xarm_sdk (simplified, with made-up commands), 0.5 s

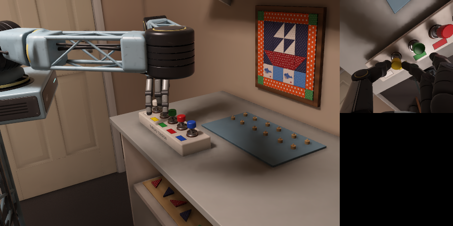R 543 226 108, 0 0 -100, -39 -92 0, 24, tips 0 -25 175, 30 94 176, 0 23 178, -30 95 176. Base. Camera 351 -1066 541, 15 93 -35, 98 -19 -8
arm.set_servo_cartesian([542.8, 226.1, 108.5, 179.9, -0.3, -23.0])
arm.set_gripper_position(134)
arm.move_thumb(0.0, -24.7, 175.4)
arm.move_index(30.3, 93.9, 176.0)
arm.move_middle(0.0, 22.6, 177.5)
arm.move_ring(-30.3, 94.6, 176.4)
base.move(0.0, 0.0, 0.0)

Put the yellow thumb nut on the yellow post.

arm.set_servo_cartesian([543.1, 226.1, 101.8, 179.9, -0.3, -23.0])
arm.set_gripper_position(50)
arm.move_thumb(0.0, -15.6, 172.5)
arm.move_index(30.3, 94.0, 175.9)
arm.move_middle(0.0, 8.7, 172.6)
arm.move_ring(-30.3, 94.5, 176.5)
base.move(-0.1, 0.0, 0.0)
